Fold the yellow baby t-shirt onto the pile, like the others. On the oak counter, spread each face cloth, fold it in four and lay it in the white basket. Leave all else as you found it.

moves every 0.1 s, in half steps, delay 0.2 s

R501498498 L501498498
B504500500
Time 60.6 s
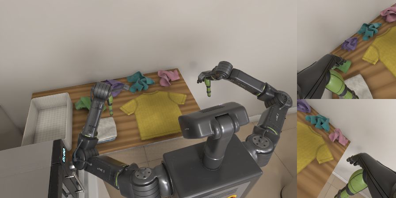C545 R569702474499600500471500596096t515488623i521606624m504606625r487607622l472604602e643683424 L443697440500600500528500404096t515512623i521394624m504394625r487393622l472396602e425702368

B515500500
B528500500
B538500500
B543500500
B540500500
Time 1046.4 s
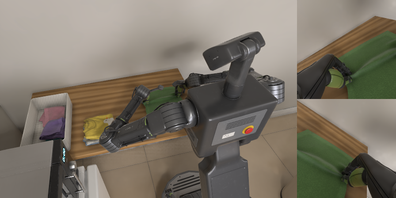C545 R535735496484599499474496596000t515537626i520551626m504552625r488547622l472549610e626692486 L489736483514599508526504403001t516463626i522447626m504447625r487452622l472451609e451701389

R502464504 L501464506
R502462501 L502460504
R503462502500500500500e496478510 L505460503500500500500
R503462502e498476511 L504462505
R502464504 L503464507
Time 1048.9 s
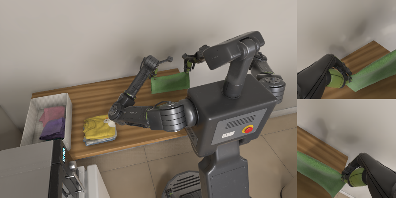C545 R549701514484599502476494597000t515537626i520551626m504552626r488547622l472549610e638674491 L502702502513599510524506403001t516463626i522447626m504446626r487453621l472451609e458695421

R525494527 L524494529
R524494529502500501500 L524494529
R524496526 L523496528503500499500
R517498515502502501500 L516498517
hold
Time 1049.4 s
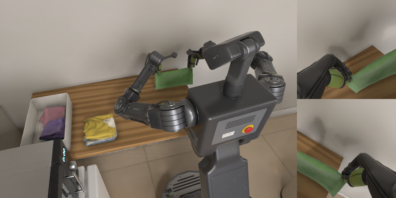C545 R555699522483598504477492597000t515537626i520551626m504552626r488547622l472549610e644673489 L508701511513599511523508403001t516463626i522447626m504446626r487453621l472451609e464694429

hold
L498498496
hold
hold
R500498500 L499498497
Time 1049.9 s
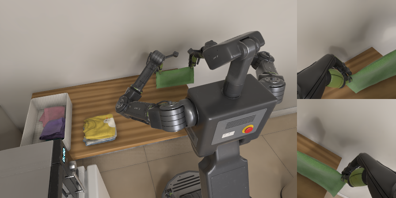C545 R557700523482598504478492597000t515537626i520551626m504552626r488547622l472549610e646673489 L509701512513598512523509403001t516463626i522447626m504446626r487453621l472451609e465694431

R498498499
L499496497
hold
hold
hold
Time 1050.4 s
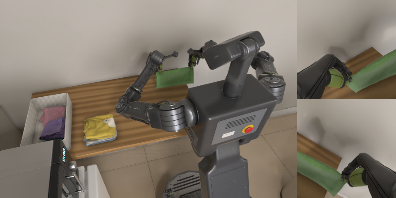C545 R557700524482598504478492597000t515537626i520551626m504552626r488547622l472549610e645673489 L509701512513598512523509403001t516463626i522447626m504446626r487453621l472451609e465694431

hold
hold
hold
hold
hold
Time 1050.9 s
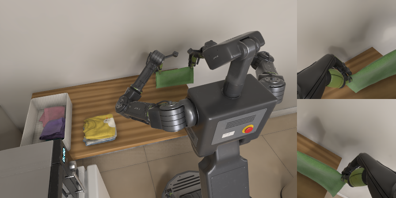C545 R557700524482598504478492597000t515537626i520551626m504552626r488547622l472549610e645673489 L509701512513598512523509403001t516463626i522447626m504446626r487453621l472451609e465694431

hold
hold
hold
hold
R500512504 L497512505
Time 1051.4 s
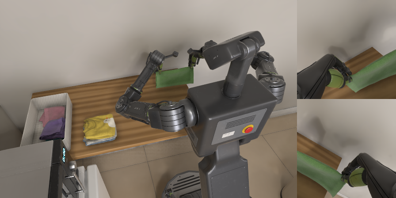C545 R557700524482598504478492597000t515537626i520551626m504552626r488547622l472549610e645673489 L509701512513598512523509403001t516463626i522447626m504446626r487453621l472451609e465694431

R498526511503500499500 L495526511
R496530510 L498530511502500501500
R498526503 L500526504503500502500e496510488
R501522494503500502500 L501522494504500500500
R504518486506500501500e510506495 L503516483506500501500
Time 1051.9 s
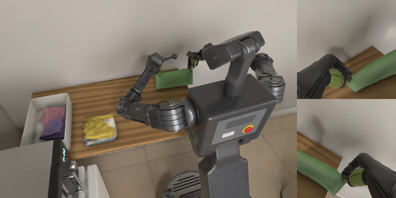C545 R556705526483598505478491597000t515537626i520551626m504552626r488547622l472549610e645676488 L509706515513598513523510403001t516463626i522447626m504446626r487453621l472451609e466696430

R506516475506500501500 L507514474508500502500
R507514469508498502500 L508514467506500501500
R508516467506500501500 L507516466506500501500
R508514467506500501500 L505516468506500501500
R507516469506500501500 L506518471504500500500
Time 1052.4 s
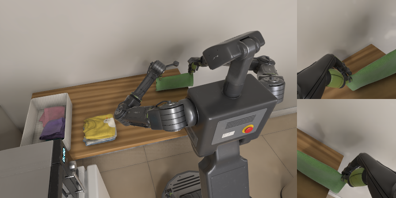C545 R557710522481598510477486596000t515537626i520551626m504552626r488547622l472549610e648679486 L510711510511598518522515404001t516463626i522447626m504446626r487453621l472451609e464699424

R506518471504500500500 L508518472504502500500
R505518473504500500500 L507518474506500501500
R507518474506500501500 L507518474506500501500
R507516474506500501500 L507518474506500501500
R507518474506500501500 L507518474506500501500
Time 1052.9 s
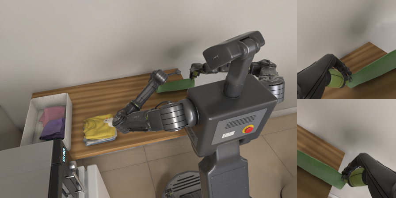C545 R559715514480597515478481596000t515537626i520551626m504552626r488547622l472549610e651683484 L511716503510597523522520405001t516463626i522447626m504446626r487453621l472451609e462704416

R507518474506500501500 L507518474
R505518473504500500500 L506518475504500500500
R505518473504500500500 L504518474506500501500
R505518473506498501500e507510493 L505518473505500503500
R507518474508500502500 L508516472506500501500
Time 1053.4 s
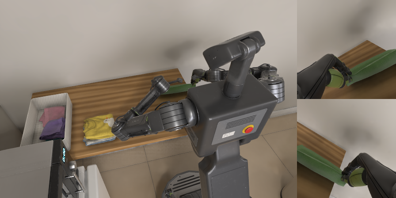C545 R560721507479596521478475594000t515537626i520551626m504552626r488547622l472549610e653688481 L513722496509595529522526406001t516463626i522447626m504446626r487453621l472451609e461708408

R508518472508500502500 L507518474508500502500
R508518472506500501500 L507518474508500502500
R507516474506500501500 L508516472508500502500
R505516473508500502500 L505516473508500502500
R506516471508500502500 L505518473506500501500e496502469
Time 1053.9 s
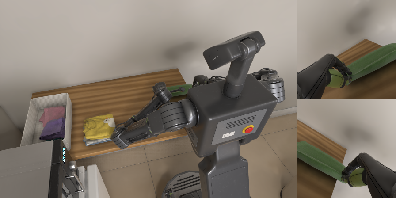C545 R562727500478594527479468592000t515537626i520552626m504552626r488547622l472549610e654692478 L515727489508593535521533408001t516463626i522447626m504446626r487453621l472451609e461711399

R506518471506500501500 L508518472506500501500e496504469
R505518473509500501500 L508516472509500501500
R506516471509500501500 L505516473509500501500
R508514472508500502500 L507516474508500502500
R505508484 L505510484
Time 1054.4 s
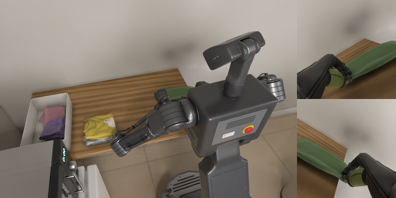C545 R563731494476591534479461590000t515537626i520552626m504552626r488547622l472549610e655698474 L516732482506591541521539410001t516463626i522447626m504446626r487453621l472451609e461713390

R501502494
hold
hold
hold
R501498498
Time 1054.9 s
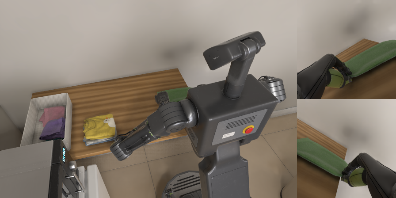C545 R564734490475590537480458589000t515537626i520552626m504552626r488547622l472549610e655700472 L517734479505590544520542412001t516463626i522447626m504446626r487453621l472451609e461714386

L502498497
R502498497498500499500t502522492i500490496m500496498r500503501l499502500 L500498496t501479492i498511496m500504497r500497501l500497501
R503496495497500498500t501504497i501505500m500509500r499512501l498511502e499492506 L501496494497500498500t500497498i499496500m500492500r499488502l497487502
R501494494496500500500t500483499i500522500m500522500r499527501l498524501e498492508 L501494494494500499500t499517499i499481500m500482500r499472501l498475501
R501494494494500499500t500476499i500528500m500525500r499529500l501528500 L501494494494500499500t500524499i499477500m500478500r499471500l500475500
R502494492492500498500t500477500i499524499r501519499l502518499 L502494492494500499500t500524500i499483499m500483500r501481499
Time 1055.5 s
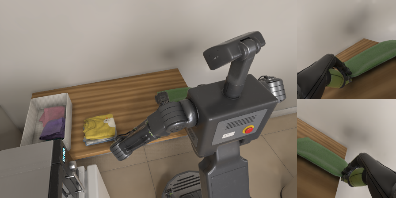C545 R564733490476590536479459589000t515537626i521551626m504552626r487549622l472550610e655700473 L517734479506590543521542411002t515463625i522447626m504445626r487451622l472449610e461713386

R502494492494500499500i500512498m500509499r501509499l502509499 L502494492494500499500t500512500i500488499m500490500r501491499l502491499
R501496494494500499500t500496500r501503499l501505499 L502496492494500499500i500494499r501497499l502494498
R501496494494500499500 L501494494494500499500
R501494494494500499500 L503494495492502498500
R501494494494500499500 L503496495492500498500m500500499l500499500
